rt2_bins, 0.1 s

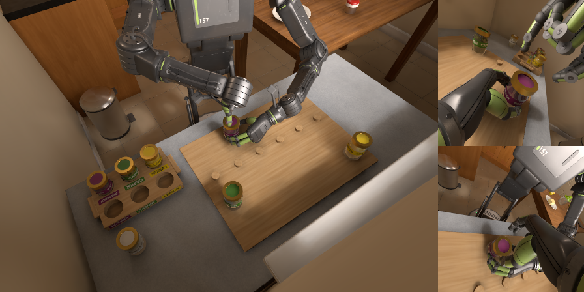R 432 -40 1003, 0 0 -100, -99 16 0, 69, tips 15 5 124, 24 89 125, 6 88 126, -10 40 66, -21 39 60. L 430 -21 892, -43 -76 -49, -87 50 -1, 52, tips 17 -15 124, 24 -83 125, 7 -82 125, -10 -43 56, -22 -41 51. Base. Camera 979 -170 1650, -55 9 -83, 22 97 -4

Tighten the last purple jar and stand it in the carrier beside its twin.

0 127 131 128 129 128 130 72 128 128 128 128 128 128 128 128 128 128 128 128 128 128 128 128 128 128 128 128 128 156 128 128 128 128 128 128 128 128 128 128 128 128 128 128 128 128 128 128
